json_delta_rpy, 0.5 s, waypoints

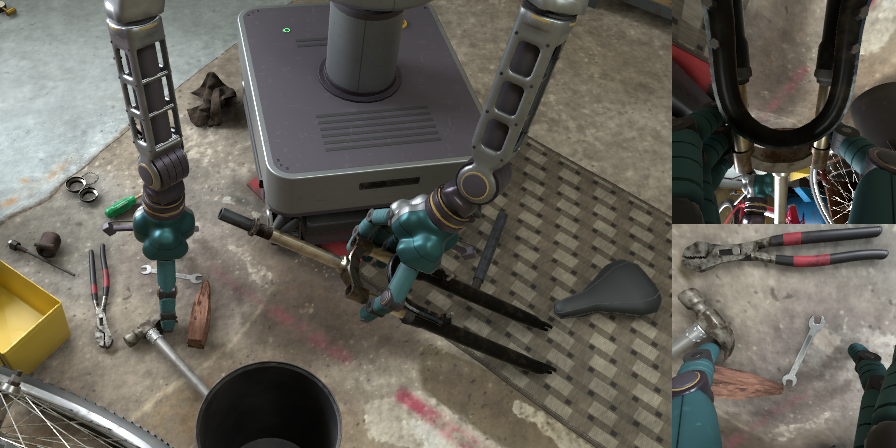R 358 -512 37, 2 -10 -99, -100 0 -2, 202, tips 0 -120 232, 37 164 207, 0 117 234, -37 164 207. L 556 -98 215, -10 -45 -89, 97 -24 1, 116, tips 0 77 232, 37 -66 234, 0 -67 234, -37 -74 234. Camera 1372 -420 1402, -62 18 -76, 20 98 7

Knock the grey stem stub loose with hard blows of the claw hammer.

{"right": {"position": {"x": -16.5, "y": -3.2, "z": -10.8}, "rotation": {"roll": -0.5, "pitch": -0.4, "yaw": 0.1}, "thumb": {"thumb_x": 0.0, "thumb_y": -0.1, "thumb_z": -0.1}, "middle": {"middle_x": 0.0, "middle_y": 0.3, "middle_z": -0.1}, "ring": {"ring_x": 0.0, "ring_y": 0.2, "ring_z": -0.2}}, "left": {"position": {"x": 0.1, "y": 1.0, "z": 5.4}, "rotation": {"roll": -0.1, "pitch": 0.5, "yaw": 0.0}, "grip": 0.50, "thumb": {"thumb_x": 0.0, "thumb_y": -19.5, "thumb_z": -0.4}, "index": {"index_x": 0.0, "index_y": 8.3, "index_z": -0.3}, "middle": {"middle_x": 0.0, "middle_y": 9.3, "middle_z": -0.3}, "ring": {"ring_x": 0.0, "ring_y": 11.1, "ring_z": -0.2}}}
